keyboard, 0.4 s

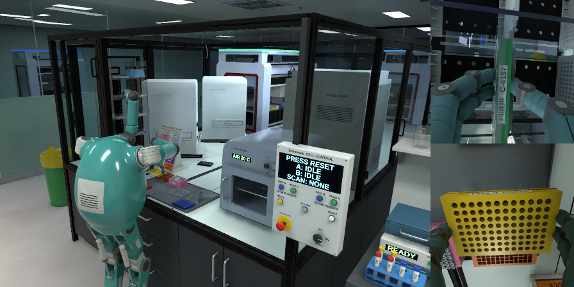R -435 845 2287, 2 100 4, -76 -1 65, 120, tips 0 -69 147, 12 69 147, -12 68 148. L -670 288 2384, -48 11 87, 10 99 -7, 11, tips 0 14 145, 12 -14 146, -12 -15 147. Base. Camera 938, 0 26 96, 100 -1 0

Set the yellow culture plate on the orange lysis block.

R> d15 f9 w18 x15 L> f1 x11 thumb 0 14 6 index 0 -14 6 middle 0 -15 7
